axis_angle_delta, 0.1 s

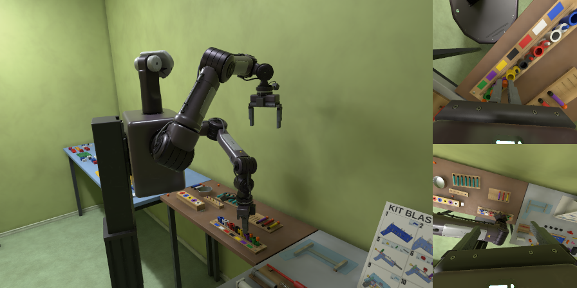R 503 -1 487, 0 0 -100, 57 -82 0, 110. L 385 -37 52, 0 -1 -100, 57 82 0, 12. Base. Camera -94 -1100 741, 32 91 -26, 94 -34 -5

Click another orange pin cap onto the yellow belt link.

right position: 0.0 0.0 0.0
left position: 0.0 0.0 -0.3; rotation: -0.94 0.25 -0.24 0.1; gripper: 0.0
